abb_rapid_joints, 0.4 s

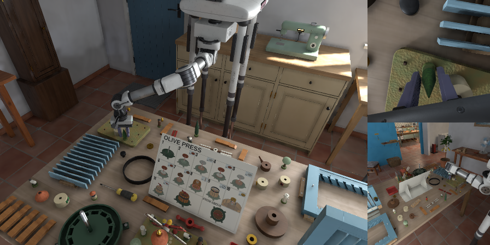R joints -9 99 115 74 74 69 -89, 798 -251 57, 0 0 -100, 49 -87 0, 30. Torso joints 680. Base. Camera 1531 464 972, -69 -33 -64, -44 90 2
MoveAbsJ [-9.4,99.0,115.1,74.4,73.7,68.7,-89.1], vmax, fine, tool0;
g_MoveTo 29.5;
Set_torso [679.6];
Set_base [0.0,0.0,0.0];

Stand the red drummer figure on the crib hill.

MoveAbsJ [-13.0,104.0,111.5,78.4,71.2,71.8,-86.0], vmax, fine, tool0;
g_MoveTo 39.5;
